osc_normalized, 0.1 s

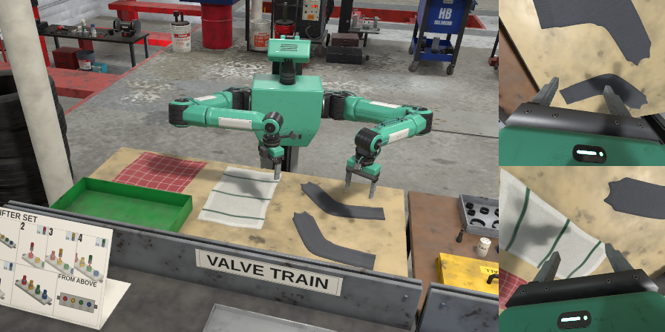R 518 -61 183, -1 -1 -100, 81 58 -1, 85. L 631 271 187, 0 0 -100, -59 -81 1, 85. Base. Camera 1993 -60 1094, -85 -5 -52, -6 100 1

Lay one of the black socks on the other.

[0.033, 0.070, -0.032, -0.007, 0.001, -0.243, -0.44, 0.083, 0.003, -0.028, -0.002, 0.015, -0.154, -0.44, 0.000, 0.000, 0.000]
